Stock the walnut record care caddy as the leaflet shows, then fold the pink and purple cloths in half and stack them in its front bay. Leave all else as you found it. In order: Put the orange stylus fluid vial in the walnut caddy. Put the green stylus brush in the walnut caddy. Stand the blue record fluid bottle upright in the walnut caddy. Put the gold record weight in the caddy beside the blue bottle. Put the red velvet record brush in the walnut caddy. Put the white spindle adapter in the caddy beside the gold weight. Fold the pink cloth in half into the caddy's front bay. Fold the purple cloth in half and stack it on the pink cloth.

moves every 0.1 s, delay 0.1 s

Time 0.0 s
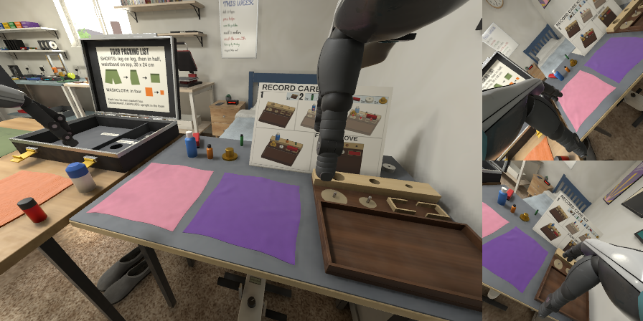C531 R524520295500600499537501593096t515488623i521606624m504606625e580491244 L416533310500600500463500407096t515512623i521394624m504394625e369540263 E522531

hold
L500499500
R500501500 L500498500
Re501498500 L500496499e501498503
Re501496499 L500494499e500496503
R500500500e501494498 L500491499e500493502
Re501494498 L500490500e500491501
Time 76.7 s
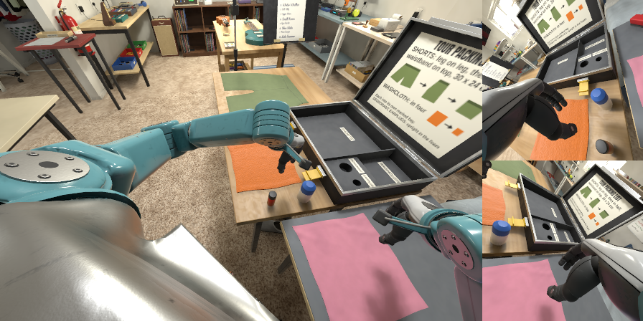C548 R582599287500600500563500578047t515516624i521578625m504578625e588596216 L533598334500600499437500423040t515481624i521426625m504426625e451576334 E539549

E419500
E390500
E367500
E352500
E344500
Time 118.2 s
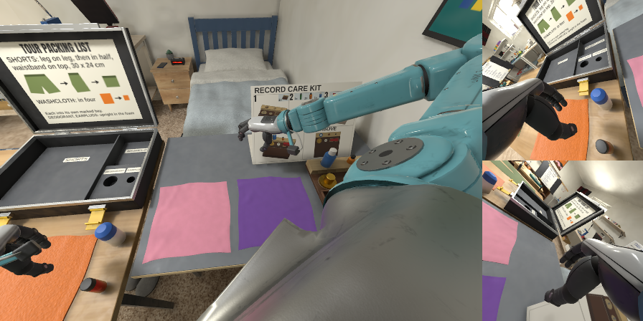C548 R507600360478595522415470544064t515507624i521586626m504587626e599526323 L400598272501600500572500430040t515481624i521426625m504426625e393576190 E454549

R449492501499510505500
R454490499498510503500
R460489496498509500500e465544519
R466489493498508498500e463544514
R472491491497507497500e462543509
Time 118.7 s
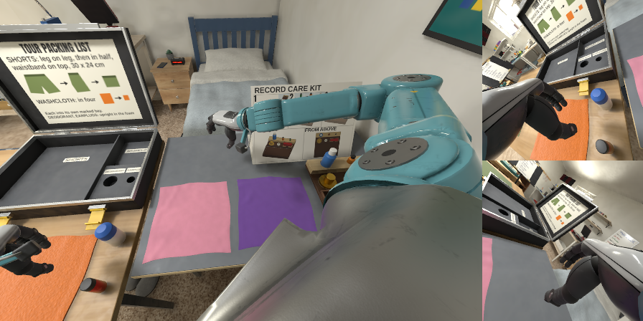C548 R481596360477594524427467559064t515507624i521586626m504587626e583550336 L400598272501600500572500430040t515481624i521426625m504426625e393576190 E454549

R477491489496506496500e462539506
R482492487495505495500e462535503
R486492485494504494500e462532500
R490494484493502493500e464528497
R493495483492501493500e467524496
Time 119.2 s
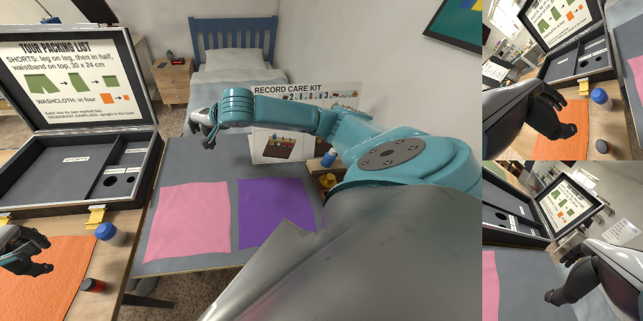C548 R470591354487598517431478569064t515507624i521586626m504587626e563570338 L400598272501600500572500430040t515481624i521426625m504426625e393576190 E454549

R496496483492500494500e470520494
R497497484493499495500e474517494
R498497486494499495500e478513494
R499498488495499496500e481510495
R500498491496499497500e486507496
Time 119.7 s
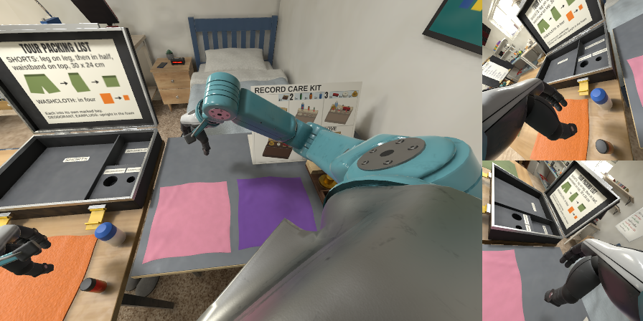C548 R468589345497600504429495570064t515507624i521586626m504587626e548580336 L400598272501600500572500430040t515481624i521426625m504426625e393576190 E454549

R500499495e491505497
R500499498499500499500
hold
hold
hold
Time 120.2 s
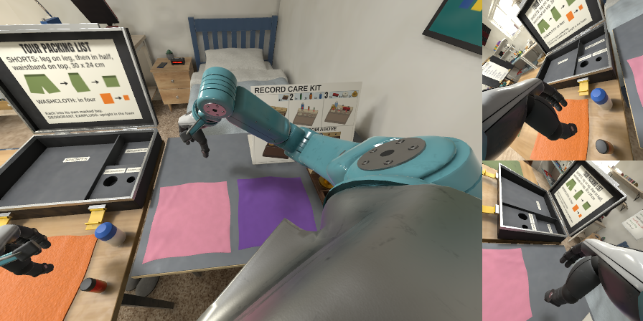C548 R468589342500600500428500570064t515507624i521586626m504587626e544583334 L400598272501600500572500430040t515481624i521426625m504426625e393576190 E454549

Le496493499
Le490482497
Le488474496
Le488472496
Le489472497
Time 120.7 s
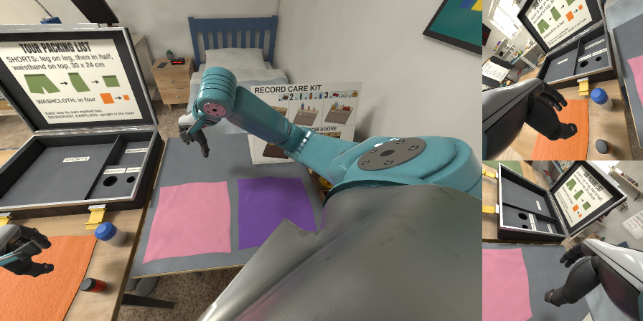C548 R468589342500600500428500570064t515507624i521586626m504587626e544583334 L400598272500600500572500430040t515481624i521426625m504426625e389566189 E454549

Le490473498
Le493478499
hold
hold
hold
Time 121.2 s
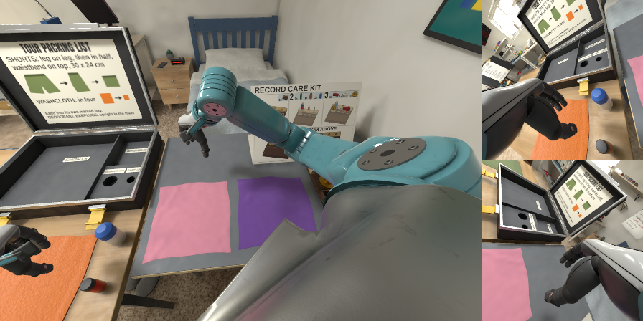C548 R468589342500600500428500570064t515507624i521586626m504587626e544583334 L400598272501600500572500430040t515481624i521426625m504426625e386558188 E454549

hold
B498501494
B496504484
B493507472
B491510461
B488512451
